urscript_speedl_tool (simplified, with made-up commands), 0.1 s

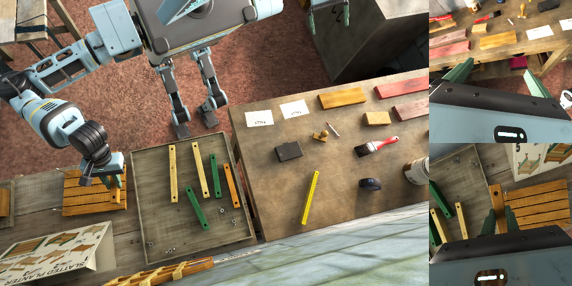R -294 809 138, 6 90 -43, -99 0 -14, 21. L 484 781 765, 26 58 -78, -92 39 -2, 110. Base. Camera 964, 3 94 33, 100 -3 0

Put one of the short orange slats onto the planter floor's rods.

right: speedl(in_tool([0.002, 0.036, 0.017, 0.00, 0.00, 0.00]), a=5)
right: rq_move(254)
left: speedl(in_tool([0.000, 0.000, 0.000, 0.00, 0.00, 0.00]), a=5)
left: rq_move(0)
set_base([0.000, 0.000, 0.00])
